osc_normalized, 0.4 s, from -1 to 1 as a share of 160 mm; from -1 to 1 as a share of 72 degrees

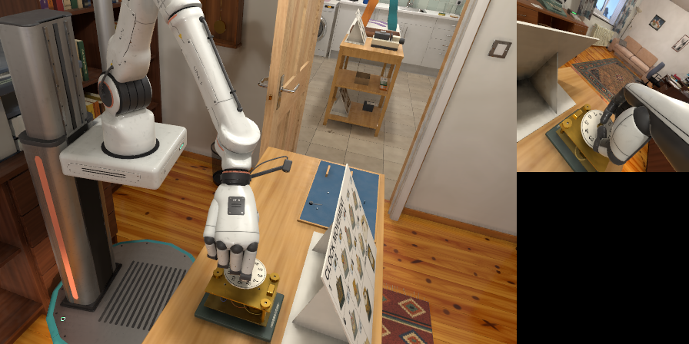R 482 -382 930, 7 -5 -100, 14 -99 6, 0, tips 25 51 155, 26 78 157, 9 64 89, -14 61 80, -31 59 73. Base. Camera 521 -917 1537, -5 84 -54, 99 13 10

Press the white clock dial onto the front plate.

[0.001, -0.003, -0.044, 0.000, 0.000, 0.000, 1.00, 0.000, 0.000, 0.000, 0.000, 0.000, 0.000, 0.000, 0.000, 0.000, 0.000, 0.000, 0.000, 0.000, 0.000, 0.000, 0.000, 0.000, 0.000]
